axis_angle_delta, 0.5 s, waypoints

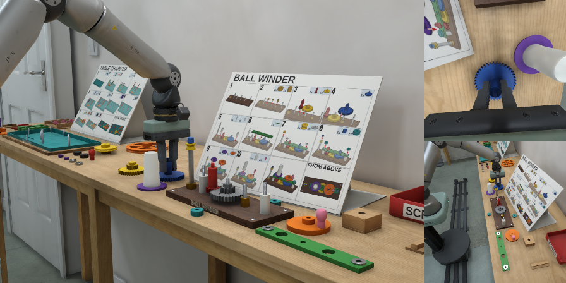R 598 89 33, 0 0 -100, -100 -1 0, 19. Base. Camera -102 -1028 328, 59 79 -17, 80 -60 -1

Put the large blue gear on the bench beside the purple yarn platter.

position: -0.1 -0.1 -0.4; rotation: -0.46 -0.40 0.79 0.3; gripper: 3.4
